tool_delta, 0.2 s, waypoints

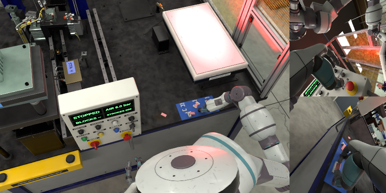R 372 1394 816, -5 92 38, -97 5 -23, 14, tips 25 33 134, 26 80 135, 8 54 84. L -66 1233 427, -9 -14 99, -65 76 5, 50, tips 21 -23 153, 30 -93 154, 6 -93 154. Base. Camera 1413, -1 84 54, 100 1 0

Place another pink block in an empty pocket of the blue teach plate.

R501500500495486504486t500502499i501496498m500501498 L500500500500500500501t500500500i500500500m500500500 B500500500
